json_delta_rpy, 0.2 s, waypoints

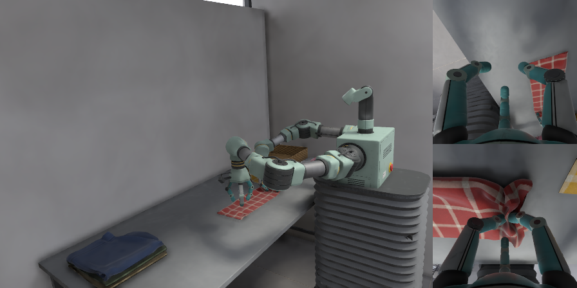R 532 20 796, -11 -1 -99, -48 -88 6, 35, tips 0 -5 144, 10 9 145, -50 29 147. L 400 453 929, 0 -1 -100, 98 20 0, 55, tips 0 35 147, 31 -18 146, -31 -18 146. Base. Camera -369 1459 1492, 64 -73 -24, -76 -64 -8

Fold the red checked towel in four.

{"right": {"position": {"x": -1.4, "y": 1.1, "z": 17.5}, "rotation": {"roll": 0.4, "pitch": -1.7, "yaw": 0.0}, "grip": 0.14, "thumb": {"thumb_x": 0.0, "thumb_y": 7.6, "thumb_z": -4.4}, "index": {"index_x": -12.1, "index_y": -9.5, "index_z": -6.7}, "middle": {"middle_x": -0.3, "middle_y": 0.2, "middle_z": 0.0}}, "left": {"position": {"x": 0.2, "y": 0.0, "z": -0.1}, "thumb": {"thumb_x": 0.0, "thumb_y": 0.2, "thumb_z": 0.0}, "index": {"index_x": -0.3, "index_y": -0.3, "index_z": 0.1}, "middle": {"middle_x": 0.1, "middle_y": 0.5, "middle_z": 0.1}}, "base": {"forward": 0.0, "left": -0.1, "turn_left": 0.0}}
